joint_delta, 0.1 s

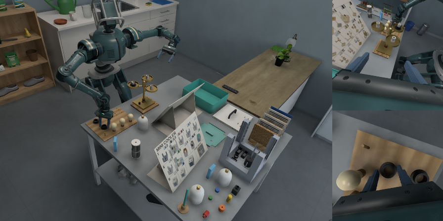R joints 89 62 -119 98 69 -64 -75, 452 -402 26, 11 -23 -97, -87 -50 2, 50. L joints 66 86 -57 111 -41 68 -62, 394 263 309, 14 -81 -57, -99 -17 0, 99. Torso joints 365. Base. Camera 1527 -1063 1193, -48 61 -63, 74 67 8

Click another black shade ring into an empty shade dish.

R500500500500500500500460 B500500500
